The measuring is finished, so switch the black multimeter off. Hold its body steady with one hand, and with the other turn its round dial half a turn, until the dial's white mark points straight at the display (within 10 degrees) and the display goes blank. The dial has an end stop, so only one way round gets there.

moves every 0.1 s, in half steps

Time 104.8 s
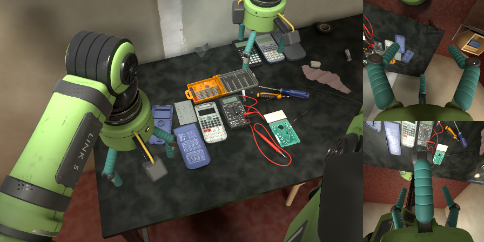C555 R535627386500600500550500587102e600585365 L473617313500600500450500413102e457577248

R500500500500500500460 L500500500500500500460
R499502502500506500460 L507504508504490497460
R497506505500516500460 L517508523510472494460
R495510509500532500460 L535516545517448486460
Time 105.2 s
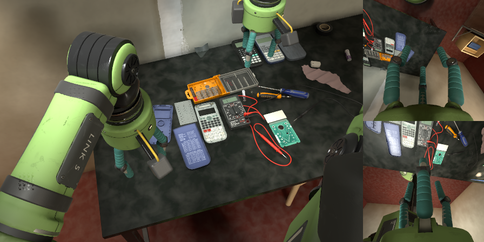C555 R535628387500600500554500584055e600585365 L475618315501600503457503410055e457578248

R492516514500548500466 L548524566524422477460
R492520518500558500500 L560532582528406467460
R491522520500566500500 L565536589527396460466
R491522520500568500500 L569538594526392453500
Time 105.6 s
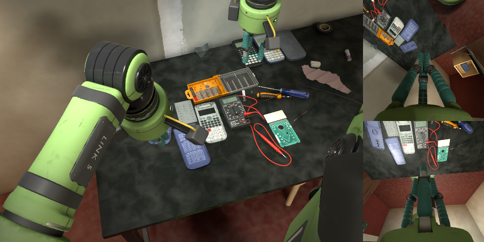C555 R534630389500600500574500567030e599583365 L482622326511598518499518402002e457580250

R489522519500570500500 L569538594523390446500e498520515
R489524519500570500500 L571540595521392438500e498522515
R489524519502570501500 L569540594518396432500
R491524520502570501500 L569542594513400427500
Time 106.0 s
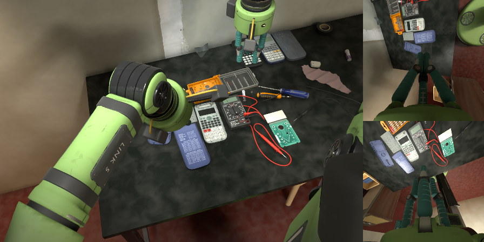C555 R532634392500600500595500530030e597581365 L495629342524588541565516426002e457583253

R492524518500568500500 L567542593512402422500
R492524518500568500500 L568542591508406417500
R491524516500568500500 L568542591506412412500
R491526516500570500500 L568544591502418407500
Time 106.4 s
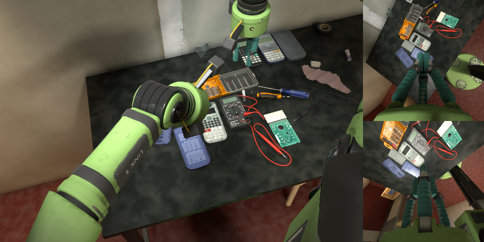C555 R531638395500600500600500493030e594579365 L505635357535573559593482468002e458589258

R491526516502570501500 L566544590500422402500
R493528517502570501500 L566546590498428398500
R494528515502570501500 L566548587495434394500
R495528513500566500500 L565548585493440393500
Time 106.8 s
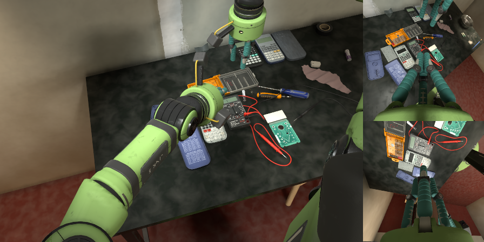C555 R530643398500600500590500456030e592578366 L516643371543552573575434503002e463596265

R495526509500562500500 L562548581491448394500
R496522507500552500500e485488498 L553544573490458403500
R497518505500542500500 L543538563491466414500
R498512503500528500500 L531530547494476433500
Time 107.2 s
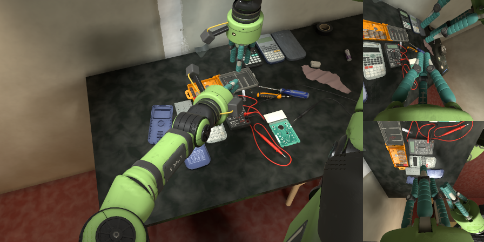C555 R529646399500600500574500433030e589576366 L524650382548533582530407520002e469609273

R499506502 L521520532496484454500
L512514520500490472500
hold
hold
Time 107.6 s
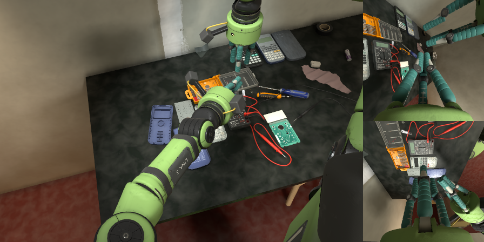C555 R529647399500600500571500430030e589576366 L527652385548526584513403522002e472619275

hold
hold
hold
R500506500e503506499 L500508500e500508500
R500518500e503518499 L500518500e500520500
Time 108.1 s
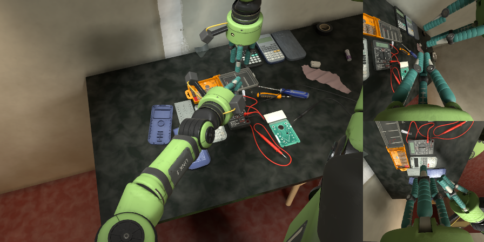C555 R529647399500600500571500430030e589576366 L526652385548525584513403522002e472620275

R500534500e501534498 L500534500e500534500
R500550500500502500500e501548498 L500548500e500548500
R500562500e500558500 L500562500e500562500
R500570500e501564503 L500570500e501572498
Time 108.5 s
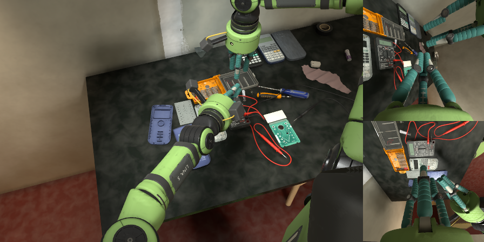C555 R529655399500600500571500429030e589582365 L527660385548525584513403522002e472626275

R500568500e501562503 L500568500e501570498
R500564500e501560503 L500564500e500566500
R500556500e500556500 L500556500e500556500
R500556500e501556498 L500556500e500556500
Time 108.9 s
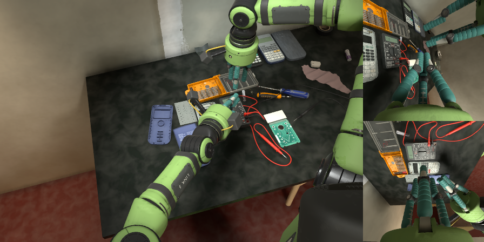C555 R529665399500600500571500429030e589592366 L526670385548525584513403522002e472637275

R500558500e500558500 L500558500e500560500
R500556500e501556498 L500558500e500558500
R500556500e500556500 L500556500e500556500
R500556500e500556500 L500554500e500554500
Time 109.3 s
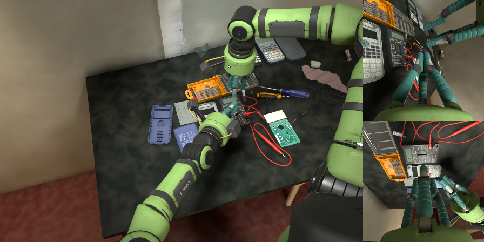C555 R529674399500600500571500429030e589601366 L526679385548525584513403522002e472646275

R500556500e500556500 L500556500e500556500
R500556500e500556500 L500556500e500556500
R500556500e500556500 L500556500e500556500
R500554500e501556498 L500554500e500554500
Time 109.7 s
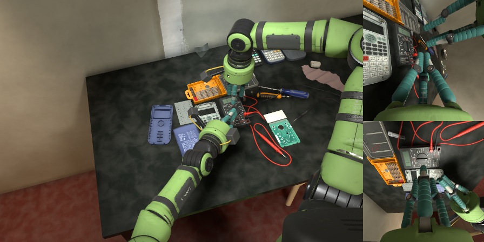C555 R529682399500600500571500429030e589610366 L526687385548525584513403522002e472655275

R500550500e501556498 L500550500e500550500
R500540500e502550497 L500542500e499540502
R500528500e502534497 L500528500
R500514500
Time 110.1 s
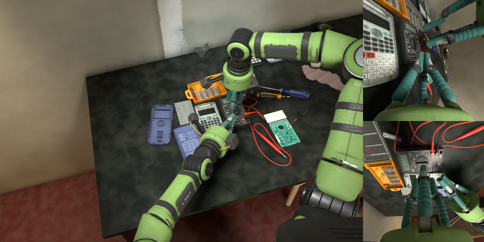C555 R529689399500600500571500429030e589618366 L526694385548525584513403522002e472662275

hold
hold
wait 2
R503518504 L505516503498500499500
R505534507 L508528507
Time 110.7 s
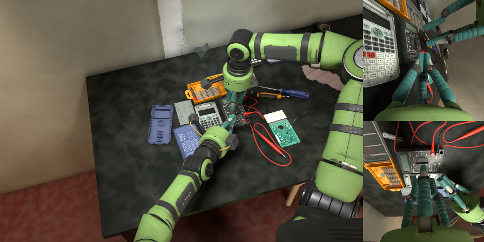C555 R529689399500600500571500429030e589618366 L527695385548526584513403522002e472663275

R507548508499500502500 L509538508
R508552507 L508536507
R505546503 L504528505
R502538501 L502522501
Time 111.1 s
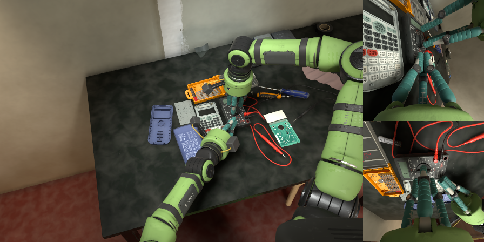C555 R530697400500600500571500429030e589622367 L528700386548526584512403523002e474669275

R500528500 L500514500
R500520500 L500510500
hold
hold
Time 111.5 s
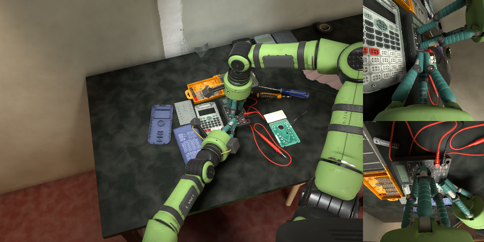C555 R530700400500600500571500429030e589623368 L528702386548525584512403522002e475672275

hold
hold
R499502502500500500470
hold
hold
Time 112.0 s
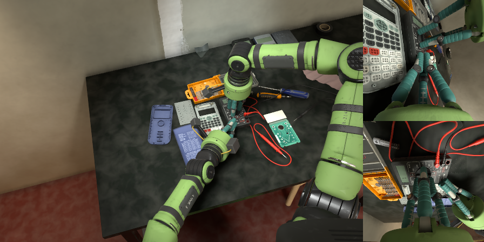C555 R530701400500600500571500429015e589623368 L528702386548525584512403522002e475672275

R500502500
hold
hold
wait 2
R498502499500472500500
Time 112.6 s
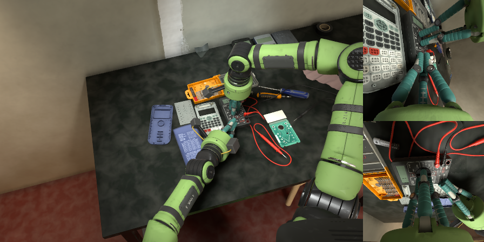C555 R530701400500600500571500430013e589623368 L528702386548525584512403522002e475672275

R498502499500442500500
R501502498500404500500
R501502498500378500500e517530507
R502502497500362500500
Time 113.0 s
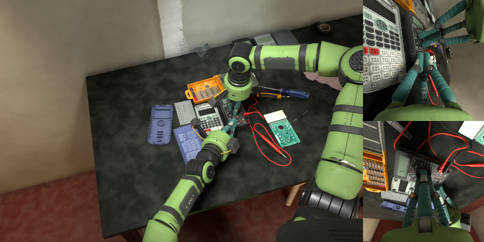C555 R530701400500600500596500473013e591627369 L528702386548525584512403522002e475672275

R503502499500354500500
R503502499500352500500
R503502499499350502500
R502502501499350502500e515534506
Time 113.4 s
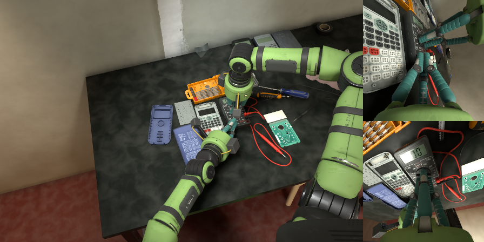C555 R531701399501600501587499550013e593632370 L528702386548525584512403522002e475672275

R503502502499348502500
R503502502499348502500
R503502504499348502500
R501502503497348501500
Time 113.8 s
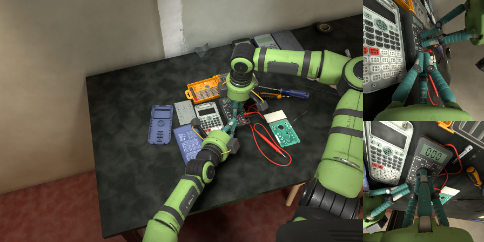C555 R532701400500600501522499598013e595637371 L528702386548525584512403522002e475672275

R500502504497350501500
R500502504497360501500
R500502504497376501500 L500504500497502501500
R499502502500402500500
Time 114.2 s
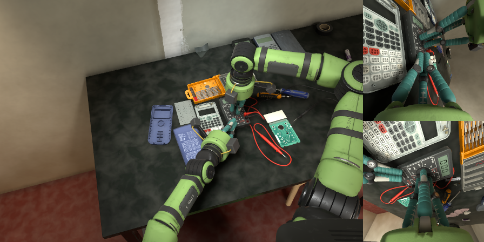C555 R532701400500600500457500590013e596641372 L528702386548525584512403522002e475672275

R499502502500428500500
R499502502500456500500
hold
hold
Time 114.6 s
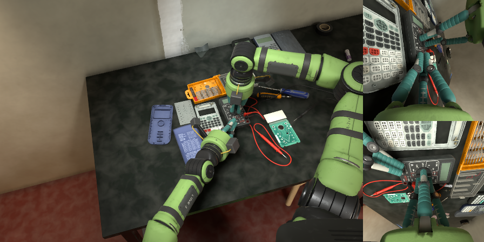C555 R532701401500600500430500572013e596642372 L528702386548526584513403523002e475672275

hold
hold
hold
R500500500500500500510
hold
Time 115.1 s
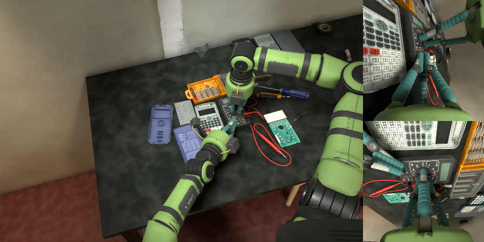C555 R532701400500600500430500572020e596642372 L528702386548526584513403523002e475672275

R500498500
R499494502
R499480502 L500498500
R499462502 L499486497
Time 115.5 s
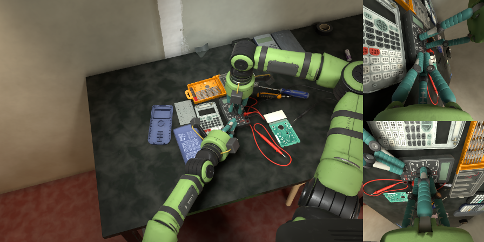C555 R532699401500600500430500572023e596642372 L528701386548526583513403523002e474672275

R500436500 L493464487
R500412500500500500540 L485440473
R501396498500498500540 L472422452
R500394500500500500540 L463414436500500500540
